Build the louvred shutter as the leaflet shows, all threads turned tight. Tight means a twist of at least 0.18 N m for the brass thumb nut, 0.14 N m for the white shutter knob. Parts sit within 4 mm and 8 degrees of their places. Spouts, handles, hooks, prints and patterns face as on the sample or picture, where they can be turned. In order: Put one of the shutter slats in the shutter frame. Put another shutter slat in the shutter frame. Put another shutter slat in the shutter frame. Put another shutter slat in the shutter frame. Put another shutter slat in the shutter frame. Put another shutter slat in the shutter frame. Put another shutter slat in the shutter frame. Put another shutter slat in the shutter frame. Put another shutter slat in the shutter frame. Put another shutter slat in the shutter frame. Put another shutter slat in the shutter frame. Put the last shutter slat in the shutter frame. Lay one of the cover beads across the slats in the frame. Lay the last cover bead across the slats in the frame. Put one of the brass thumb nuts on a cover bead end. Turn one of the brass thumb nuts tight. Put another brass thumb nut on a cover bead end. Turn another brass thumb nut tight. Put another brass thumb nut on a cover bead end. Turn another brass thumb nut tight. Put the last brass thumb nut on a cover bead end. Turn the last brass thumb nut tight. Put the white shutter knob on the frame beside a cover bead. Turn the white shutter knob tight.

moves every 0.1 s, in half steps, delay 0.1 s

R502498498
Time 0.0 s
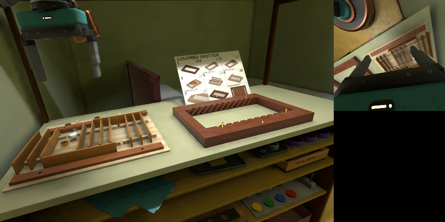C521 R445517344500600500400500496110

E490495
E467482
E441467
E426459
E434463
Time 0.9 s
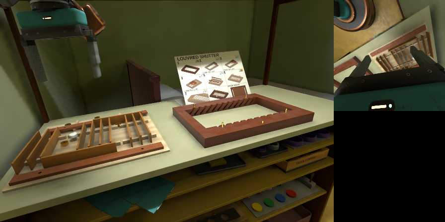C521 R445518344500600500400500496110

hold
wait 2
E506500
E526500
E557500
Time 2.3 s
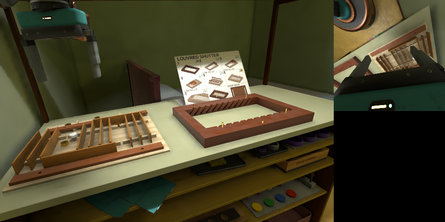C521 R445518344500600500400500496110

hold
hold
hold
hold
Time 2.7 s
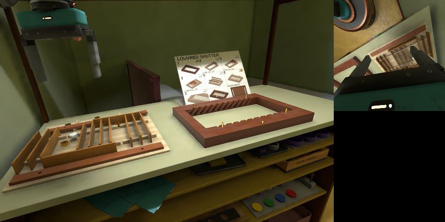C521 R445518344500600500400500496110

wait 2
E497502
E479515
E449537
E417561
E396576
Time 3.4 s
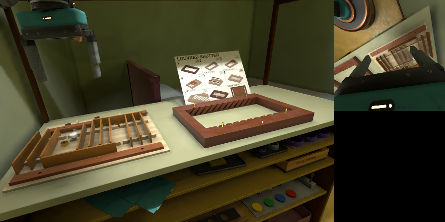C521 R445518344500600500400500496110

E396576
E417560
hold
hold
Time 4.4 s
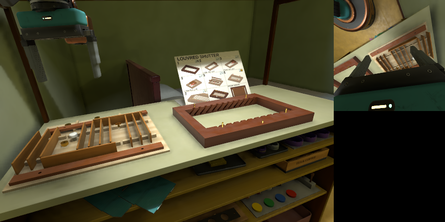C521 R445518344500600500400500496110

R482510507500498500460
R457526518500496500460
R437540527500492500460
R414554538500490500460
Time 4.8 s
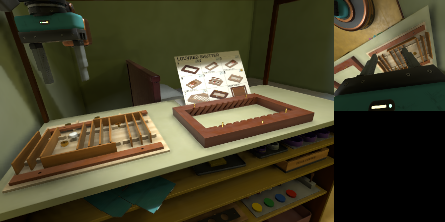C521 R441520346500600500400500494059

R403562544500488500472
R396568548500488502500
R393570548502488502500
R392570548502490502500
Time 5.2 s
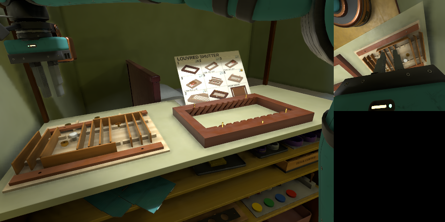C521 R425530353500600499401500488020

R391568547502488500500
R392568547500488500500
R391568548500488500500
R392568548500488502500
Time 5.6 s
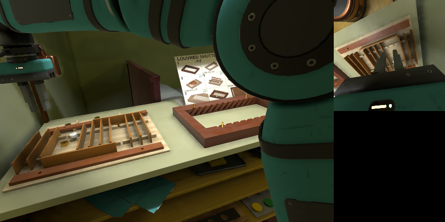C521 R408541361501600500402501482020

R393570548500488502500
R394570549502488502500
R395570547502490500500
R403568544502490500500
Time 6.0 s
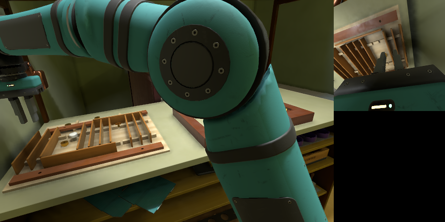C521 R390553369500600500403500475020

R415566540500492500500
R436564528499492502500
R459558519
R479546508
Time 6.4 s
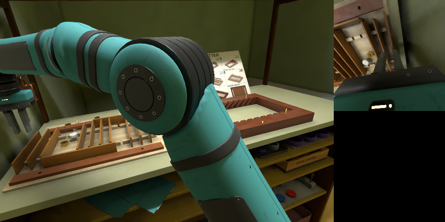C521 R377564375500600500404500470020

R493532502
R498516499
hold
R503500499
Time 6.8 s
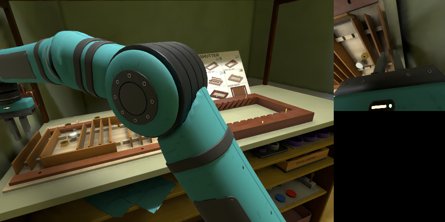C521 R375570376500600500405500470020

hold
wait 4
R503494497
hold
hold
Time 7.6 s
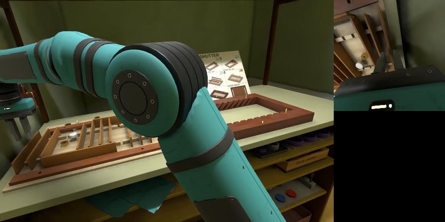C521 R375570376500600500405500470020

R503494497
hold
hold
R503506499
R503518499
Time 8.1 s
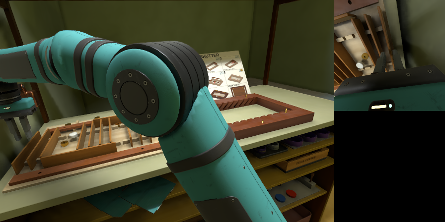C521 R375569376500600500405500470020

R503530499
R503536499
R503532499
R503528499
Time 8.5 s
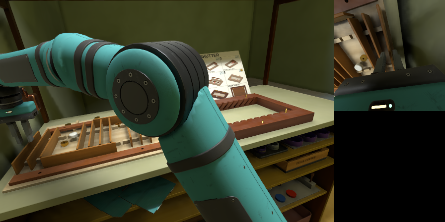C521 R375573376500600500405500470020

hold
hold
hold
R503498497500500500480
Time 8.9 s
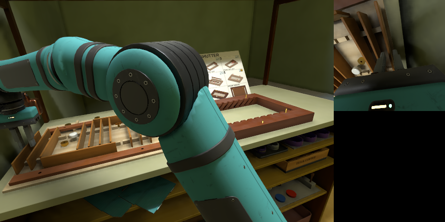C521 R375577376500600500405500470020

hold
hold
hold
hold
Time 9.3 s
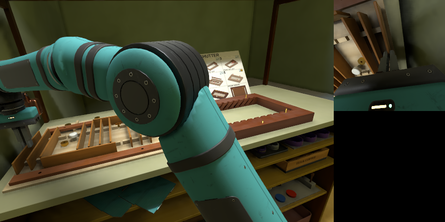C521 R375577376500600500405500470005

hold
R503494499
R503484499
R503468499
R501440498
R503416499
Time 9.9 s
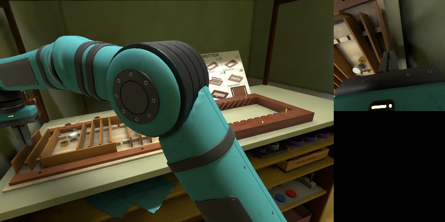C521 R375575376500600500405500470005

R510408501
R524414503499500502500
R555434513499500504500
R588454521498500508500
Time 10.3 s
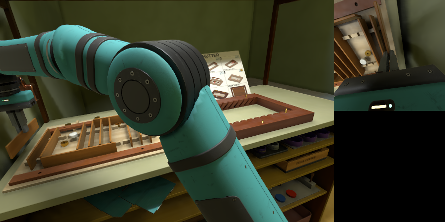C521 R377562377499600500405499470005

R618476531497500510500
R634488534496500511500
R639496538498500512500
R641498538498500512500
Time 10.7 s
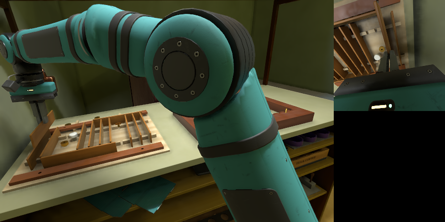C521 R395558381494600498405494470005

R642498536498500514500
R643498537496500513500
R643498537496500513500
R643498539496500511500
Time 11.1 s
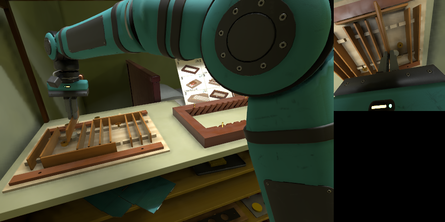C521 R417559388487599496406486470005

R642498536496500511500
R642498536496500511500
R642498536496500511500
R644498537496500511500
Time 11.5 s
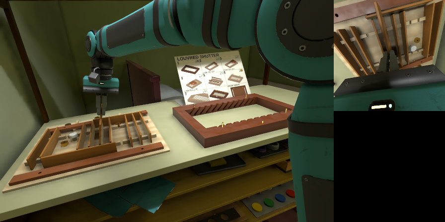C521 R439559394480598493407479470005

R643498539496500511500
R643498539498500512500
R643496539498500512500
R642498536498500512500
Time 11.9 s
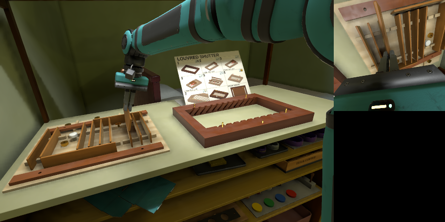C521 R461559401473596491409472471005

R642498537496500511500
R642498537496500511500
R643498537496500511500
R643498537496500511500
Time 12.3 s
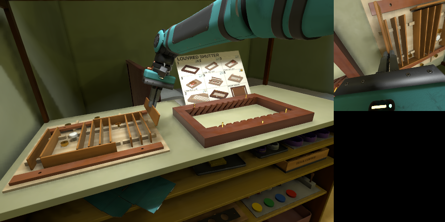C521 R484559407466594489411465472005

R643498537496500511500
R643498539496500511500
R641498539496500511500
R641498538496500511500
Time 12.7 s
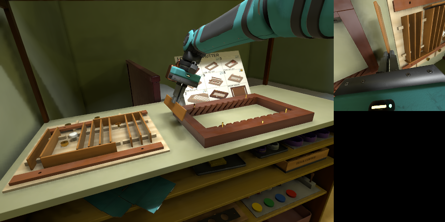C521 R506559413460591488414458472005

R641498538496500511500
R642498537496500511500
R642498537496500511500
R642500537496500511500
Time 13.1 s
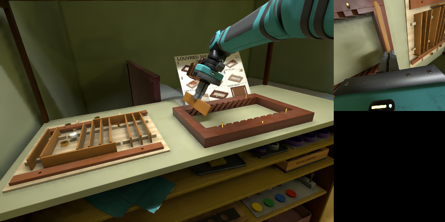C521 R529559419454587486417451474005

R641500538496500511500
R641498538494500511500
R641498538494500511500
R641498538496500511500
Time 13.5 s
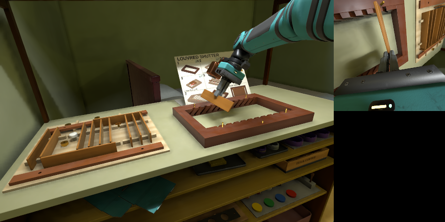C521 R551559426448584484420445475005

R641498538496498511500
R641498538496498511500
R641500538496500511500
R639500538496500511500
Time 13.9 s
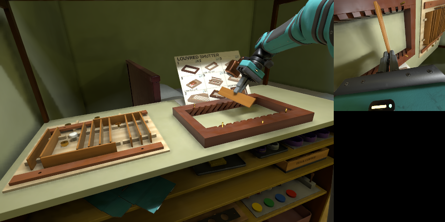C521 R574559432442580482424440476005

R640498536496500511500
R637498537496500511500
R633498536494500511500
R624498533496500511500
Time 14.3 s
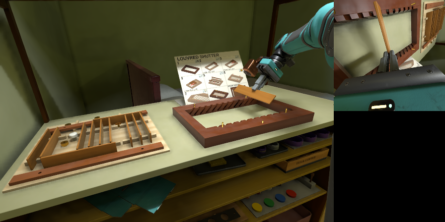C521 R596559439437575481428434477005

R605498527497500510500
R586496521498500508500
R560496515
R539498510499498504500
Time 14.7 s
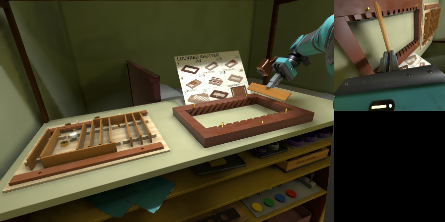C521 R613559443433572479432430478005

R520498504
R508498500
R501496498500500500500
hold
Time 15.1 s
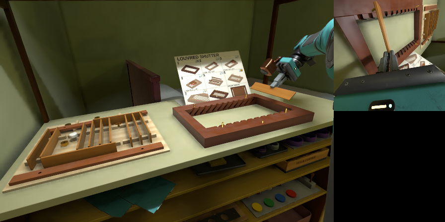C521 R617559444432571479433429478005

hold
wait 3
R494498498
hold
hold
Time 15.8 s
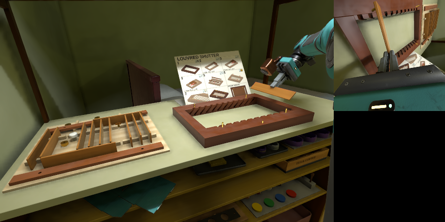C521 R617559444432571479433429478005

hold
hold
B501497500
B504486500
B508472500
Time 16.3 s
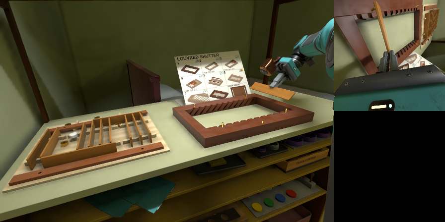C521 R617559444433571479433429478005

B511462500
B510465500
B506479500
hold
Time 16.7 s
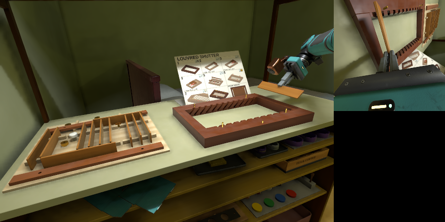C521 R630560449432570479433429478005

hold
hold
hold
hold
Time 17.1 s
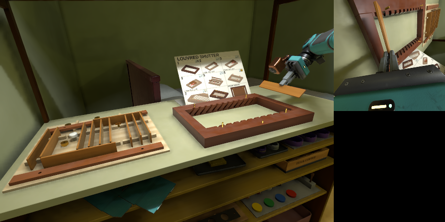C521 R630559449433571479433429478005

hold
hold
R496506499
R494516498
R490530499
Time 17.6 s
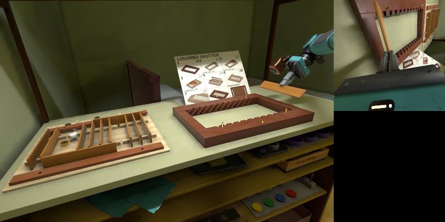C521 R631559449433571479433429478005

R484538497
R481542494
R477540493
R482530492
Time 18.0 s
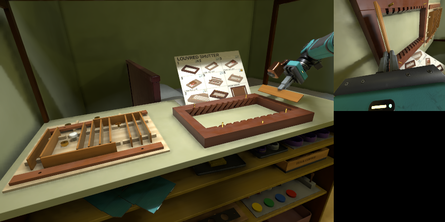C521 R629565449432571479433429478005

R485522493
hold
hold
hold
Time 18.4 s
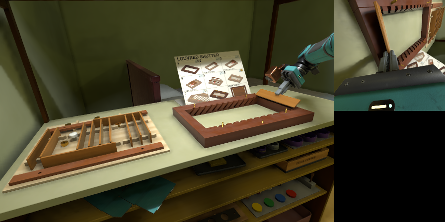C521 R627570448432571479433429478005

hold
R495500496
R492502493501500498500
R486506491
R483508493
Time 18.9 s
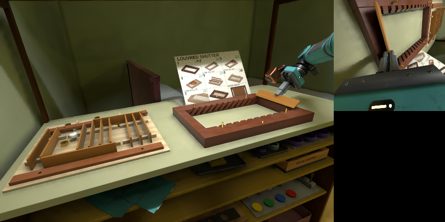C521 R626571448433571479433429478005

R482512492
R480516491
R480516491
R482514492
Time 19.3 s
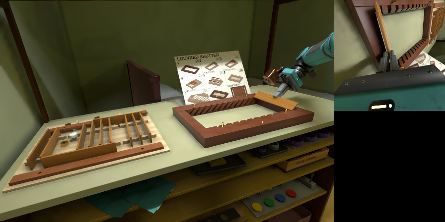C521 R624573447433571479432430478005

R487510496
hold
hold
hold
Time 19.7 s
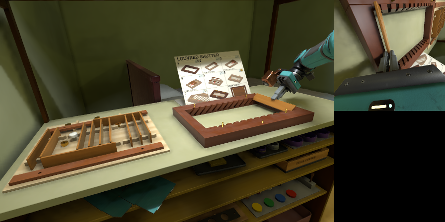C521 R622575446433571479432430478005

R499496497
hold
hold
R499498497500500500510
R499498497500500500505
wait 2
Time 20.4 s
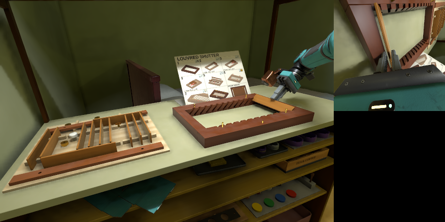C521 R621575446433571479432430478010

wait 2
R499496497
R503486499
R504472501
R489450496
